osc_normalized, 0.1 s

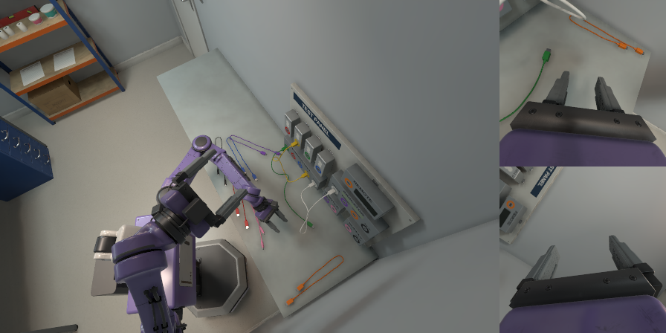R 407 61 785, 71 69 -16, -43 60 68, 94. L 521 108 105, 51 -56 -65, -70 -71 5, 50. Base. Camera 484 -160 1235, -5 46 -89, 99 -11 -12

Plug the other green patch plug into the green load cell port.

[0.000, 0.000, 0.000, 0.000, 0.000, 0.000, -1.00, 0.125, 0.047, -0.039, 0.012, -0.001, -0.007, -0.06, 0.000, 0.000, 0.000]
